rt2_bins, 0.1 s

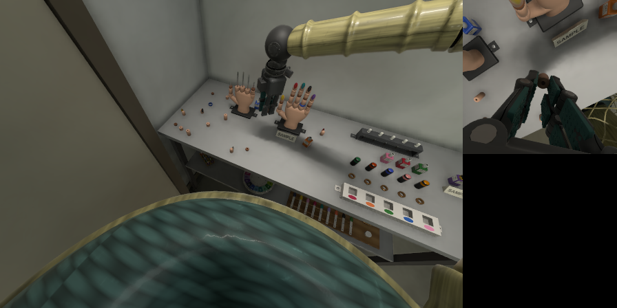R 647 113 920, 0 -1 -100, -77 -64 1, 17. Camera 116 28 1367, 51 23 -83, 41 -91 0

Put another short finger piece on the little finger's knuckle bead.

0 134 136 136 128 129 114 255
